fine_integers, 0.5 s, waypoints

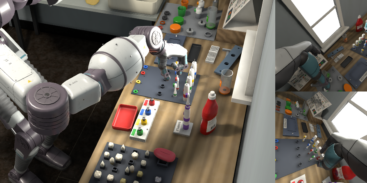R 650 225 131, 8 0 -100, 43 90 3, 17, tips 21 32 153, 23 84 155, 9 54 93. L 513 653 317, 0 0 -100, -100 0 0, 119, tips 21 13 152, 30 -130 154, 6 -130 154. Camera 1278 -934 1269, -41 60 -68, 83 55 -2
64985,22465,13062,6741,29910,201,1651,2112,3207,15285,2281,8376,15486,891,5420,9296,51333,65272,31730,22214,-22212,-30,11900,2138,1349,15195,2990,-12959,15360,575,-13010,15448

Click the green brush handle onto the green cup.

68539,29061,10859,11008,29375,-72,1673,2118,3144,15280,2253,8358,15482,889,5427,9315,51314,65237,31767,22214,-22218,11,11900,2138,1349,15195,2990,-12959,15360,575,-13010,15448
